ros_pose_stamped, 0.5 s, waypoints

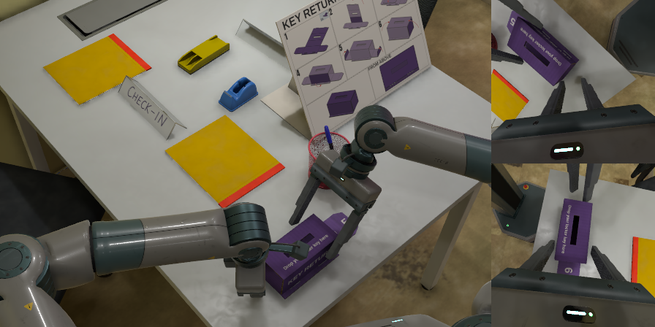R 493 -271 51, -7 46 -88, 98 19 2, 93. L 464 -120 54, 15 -19 -97, -84 49 -23, 41. Camera -63 219 1142, 55 -33 -77, -50 -86 1
right_pose: {position: {x: 0.4933, y: -0.2710, z: 0.0512}, orientation: {x: -0.617, y: -0.749, z: -0.162, w: 0.180}}
right_gripper: {position: 0.0929}
left_pose: {position: {x: 0.4637, y: -0.1198, z: 0.0541}, orientation: {x: -0.488, y: 0.864, z: -0.120, w: 0.020}}
left_gripper: {position: 0.0407}

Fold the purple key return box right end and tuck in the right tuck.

right_pose: {position: {x: 0.4972, y: -0.2934, z: 0.0640}, orientation: {x: -0.615, y: -0.751, z: -0.162, w: 0.179}}
left_pose: {position: {x: 0.4634, y: -0.1228, z: 0.0495}, orientation: {x: -0.627, y: 0.752, z: -0.181, w: -0.090}}
left_gripper: {position: 0.0665}
